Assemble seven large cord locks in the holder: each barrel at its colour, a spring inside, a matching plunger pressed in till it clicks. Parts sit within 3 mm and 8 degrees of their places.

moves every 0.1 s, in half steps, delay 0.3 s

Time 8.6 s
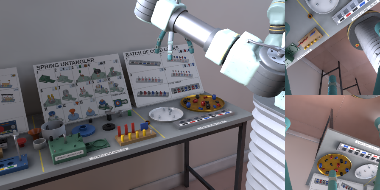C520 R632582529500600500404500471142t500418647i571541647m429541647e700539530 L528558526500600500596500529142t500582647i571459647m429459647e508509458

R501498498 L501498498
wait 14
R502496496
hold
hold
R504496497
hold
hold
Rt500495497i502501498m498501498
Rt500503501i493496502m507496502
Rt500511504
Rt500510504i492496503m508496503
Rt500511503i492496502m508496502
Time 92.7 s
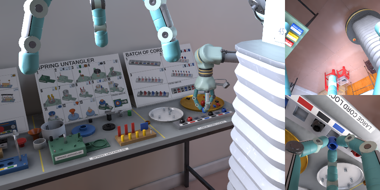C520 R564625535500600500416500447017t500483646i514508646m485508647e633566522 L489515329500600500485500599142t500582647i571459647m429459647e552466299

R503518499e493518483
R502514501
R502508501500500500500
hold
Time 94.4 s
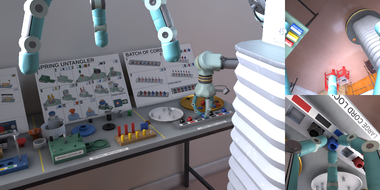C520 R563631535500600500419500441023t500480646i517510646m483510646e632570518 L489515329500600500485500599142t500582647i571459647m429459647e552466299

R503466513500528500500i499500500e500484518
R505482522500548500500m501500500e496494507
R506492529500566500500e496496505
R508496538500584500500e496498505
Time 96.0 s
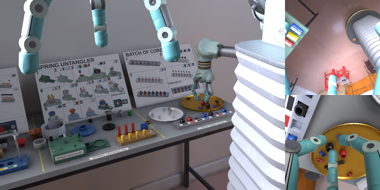C520 R567622558500600500458500591025t500479646i517510646m483510646e630564526 L488515329500600500485500599142t500582647i571459647m429459647e552466299

R508496546502606501500e483496512
R509496540502594501500e484496510
R508496533500578500500e485498508
R508498524500558500500
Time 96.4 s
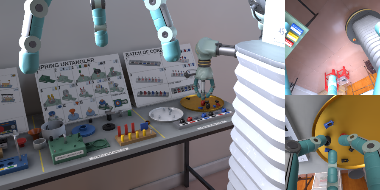C520 R569622567500600500526500597025t500479646i517510646m483510646e627563528 L489515329500600500485500599142t500582647i571459647m429459647e552466299

R505498516500540500500
R505496509502524501500
hold
R502496501
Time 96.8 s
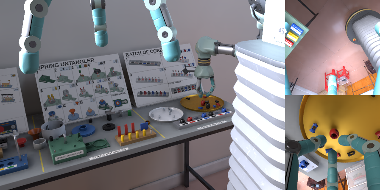C520 R570622574500600500572500570025t500479646i517510646m483510646e625562530 L488515329500600500485500599142t500582647i571459647m429459647e552466299

hold
hold
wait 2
R502510496
R502524496
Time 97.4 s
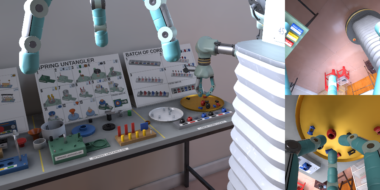C520 R570622575500600501577500564025t500479646i517510646m483510646e624562530 L489515329500600500485500599142t500582647i571459647m429459647e552466299

R503534495
R503534495
R503528495
R504524497500500500500
R503516499
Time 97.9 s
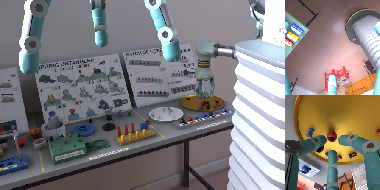C520 R570625575500600500577500564025t500479646i517510646m483510646e623564529 L489515329500600500485500599142t500582647i571459647m429459647e552466299

R503512499
R501506498
hold
hold
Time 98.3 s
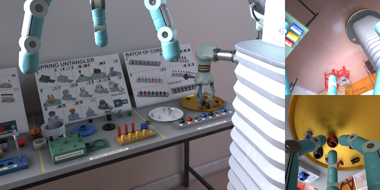C520 R570631575500600500577500564025t500479646i517510646m483510646e622566527 L488515329500600500485500599142t500582647i571459647m429459647e552466299

hold
Rt500504500i497498500m503498500
Ri496498500m504498500
Rt500504500i496498500m504498500
Ri498499500m502499500
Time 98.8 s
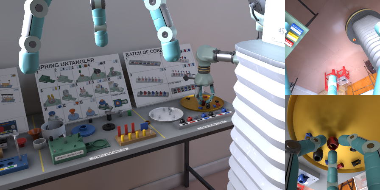C520 R570632575500600500577500564025t500479646i517510646m483510646e622567527 L488515329500600500485500599142t500582647i571459647m429459647e552466299

Rt500503499i496498498m504497498
hold
R502494501
R502482501m504498498
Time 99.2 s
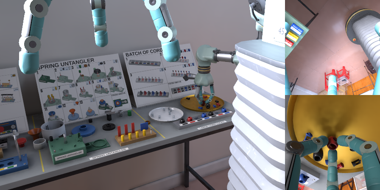C520 R570632575500600500577500564019t500483647i515509647m485509647e622567527 L489515329500600500485500599142t500582647i571459647m429459647e552466299

R503464499m504499498
R502448496500498500500e511480514
R502440496500494500500e514476516
R504452493500482500500e513482511
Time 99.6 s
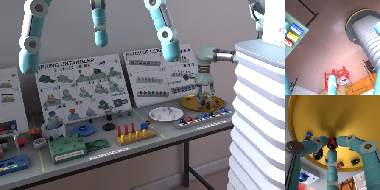C520 R570631575500600500577500564018t500483647i515509646m485508647e622566527 L488515329500600500485500599142t500582647i571459647m429459647e552466299

R507472486500466500500
R510488476497444501500
R512496470499424502500
R514498462500404500500e523504485
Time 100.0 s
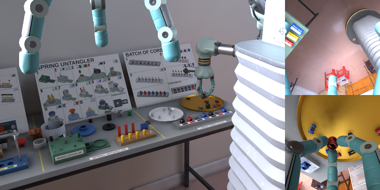C520 R570622574500600501572499569018t500483647i515509646m485509646e625563529 L489515329500600500485500599142t500582647i571459647m429459647e552466299

R516498459500392500500e526508479
R516496454500384500500e526506479
R518496455500382500500e528504480
R517498452500380500500e528502480
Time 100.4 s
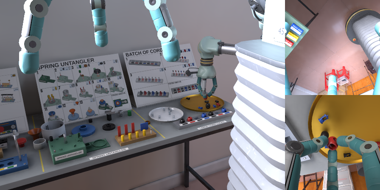C520 R572621570500600500540500592018t500483647i515509646m485509646e629562528 L488515329500600500485500599142t500582647i571459647m429459647e552466299

R518498453500380500500e526502479
R518498453500380500500e526502479
R518498455500380500500e524502478
R516498454500380500500e524502478
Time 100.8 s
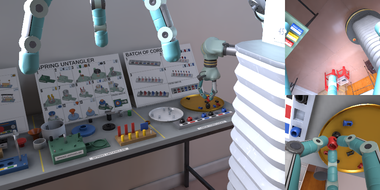C520 R574621562500600500470500595018t500483647i515509646m485509646e634563524 L489515329500600500485500599142t500582647i571459647m429459647e552466299

R516498454500382500500e523500480
R518498455500384500500e523500480
R516498459498390499500e521502479
R514498462498402499500
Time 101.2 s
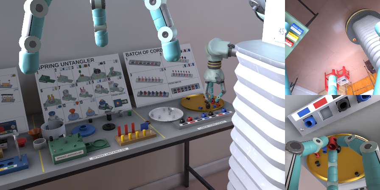C520 R577621553500600500410500543018t500483647i515509646m485509646e639564520 L489515329500600500485500599142t500582647i571459647m429459647e552466299

R512500470500420500500
R509504478500442500500
R507508486500462500500
hold
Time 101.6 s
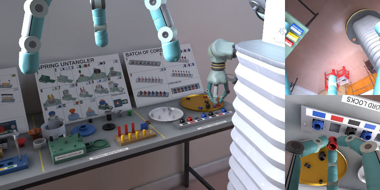C520 R580621546500600500402500480018t500483647i515509646m485509646e643564516 L489515329500600500485500599142t500582647i571459647m429459647e552466299

hold
hold
hold
hold
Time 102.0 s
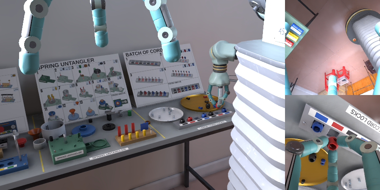C520 R581622543500600500409500458018t500483647i515509646m485509646e644564514 L489515329500600500485500599142t500582647i571459647m429459647e552466299

hold
R502500501
hold
hold
R500498500
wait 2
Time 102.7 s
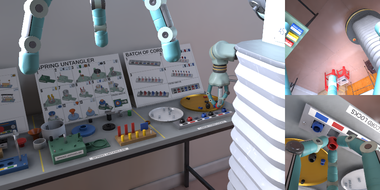C520 R581623543500600500409500458018t500483647i515509646m485509646e644564514 L489515329500600500485500599142t500582647i571459647m429459647e552466299

R503510499501494503500
R503522499501488503500e492522480
R504530497500486500500e489526477
R502530496500486500500
R501526498t500503498i498497499m503499499
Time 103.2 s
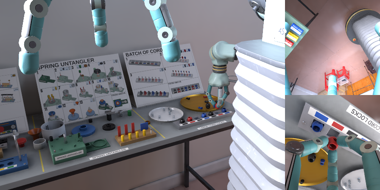C520 R581624544500600500410500457018t500483647i515509646m485509646e644564514 L489515329500600500485500599142t500582647i571459647m429459647e552466299

R500522500
R502518501
R503512499
R503506499i496499498m503498499
